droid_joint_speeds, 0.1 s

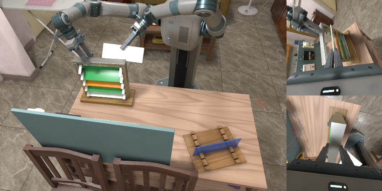R joints 115 40 -100 59 -56 104 -86, 680 -331 330, -11 33 -94, -94 -35 -1, 44. L joints 135 0 -102 119 -114 62 46, 512 -205 344, 70 -41 -59, -69 -18 -70, 4. Torso joints 603. Base. Camera 1347 416 1110, -56 -33 -76, -47 88 -4

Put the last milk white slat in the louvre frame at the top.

[0.00, 0.00, 0.00, 0.00, 0.00, 0.00, 0.00, 0.74, 0.03, -0.64, -0.08, -0.77, 0.05, 0.19, -0.11, 1.00, 0.000, 0.000, 0.000, 0.00]
